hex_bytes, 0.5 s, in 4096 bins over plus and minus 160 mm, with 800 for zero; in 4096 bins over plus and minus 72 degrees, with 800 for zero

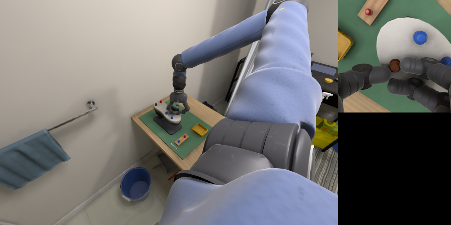R 58 683 698, 0 100 0, -98 0 20, 3, tips 0 -16 159, 15 16 161, -15 1 155. Base. Head -50 44. Camera 848, 0 70 72, 100 0 0

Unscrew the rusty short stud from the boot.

82685A7F98038081F9FFF800800800800800800800800800800800800800800
